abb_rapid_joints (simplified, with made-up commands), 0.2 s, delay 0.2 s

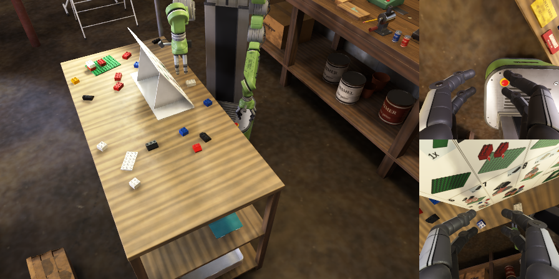R joints -15 29 77 11 108 162 -77, 586 -63 995, 1 0 -100, -94 -34 -1, 44, tips 18 -30 147, 18 30 147, -18 30 147, -18 -30 146. L joints 3 -29 18 70 161 70 -112, 249 206 442, 0 0 -100, 0 -100 0, 49, tips 18 33 146, 18 -33 146, -18 -33 146, -18 33 146. Torso joints 614. Base. Camera 1774 402 1865, -66 -19 -73, -26 97 -2
T_ROB_R: MoveAbsJ [-15.0,29.4,77.2,11.3,107.6,161.6,-77.3], v10, fine, tool0;
T_ROB_R: g_MoveTo 44.2;
T_ROB_R: Set_thumb [18.5,-30.2,146.6];
T_ROB_R: Set_index [18.4,30.0,146.8];
T_ROB_R: Set_middle [-18.4,30.2,146.8];
T_ROB_R: Set_ring [-18.4,-30.1,146.1];
T_ROB_L: MoveAbsJ [3.0,-28.6,17.9,70.1,160.8,69.8,-112.3], v10, fine, tool0;
T_ROB_L: g_MoveTo 49.3;
T_ROB_L: Set_thumb [18.4,32.6,146.4];
T_ROB_L: Set_index [18.4,-32.6,146.3];
T_ROB_L: Set_middle [-18.4,-32.6,146.3];
T_ROB_L: Set_ring [-18.4,32.6,146.3];
Set_torso [613.7];
Set_base [0.0,0.0,0.0];

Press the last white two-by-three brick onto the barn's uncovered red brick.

T_ROB_R: MoveAbsJ [-17.2,-5.7,92.4,29.6,111.7,157.4,-80.0], v800, fine, tool0;
T_ROB_R: Set_thumb [18.4,-30.6,146.2];
T_ROB_R: Set_index [18.4,29.9,146.9];
T_ROB_R: Set_middle [-18.4,30.2,146.0];
T_ROB_R: Set_ring [-18.4,-30.6,146.1];
T_ROB_L: MoveAbsJ [2.9,-28.8,18.6,69.6,160.8,69.8,-112.2], v20, fine, tool0;
T_ROB_L: g_MoveTo 49.8;
T_ROB_L: Set_thumb [18.4,32.9,146.5];
T_ROB_L: Set_index [18.4,-33.3,146.1];
T_ROB_L: Set_middle [-18.4,-33.3,146.1];
T_ROB_L: Set_ring [-18.4,33.3,146.1];
